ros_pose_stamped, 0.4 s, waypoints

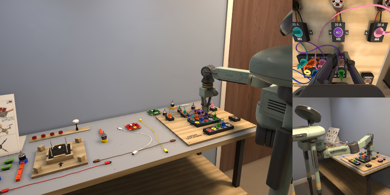R 769 -149 55, 0 0 -100, -1 -100 0, 13. Base. Camera -175 632 539, 88 -35 -31, -39 -92 -5
pose: {position: {x: 0.7694, y: -0.1492, z: 0.0553}, orientation: {x: -1.000, y: 0.003, z: -0.001, w: 0.001}}
gripper: {position: 0.0128}
base: {forward: 0.0000, left: 0.0000, turn_left: 0.000}

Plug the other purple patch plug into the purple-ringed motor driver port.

pose: {position: {x: 0.7740, y: -0.1511, z: 0.0803}, orientation: {x: -1.000, y: 0.004, z: -0.002, w: 0.000}}
gripper: {position: 0.0069}
base: {forward: 0.0000, left: 0.0004, turn_left: 0.000}
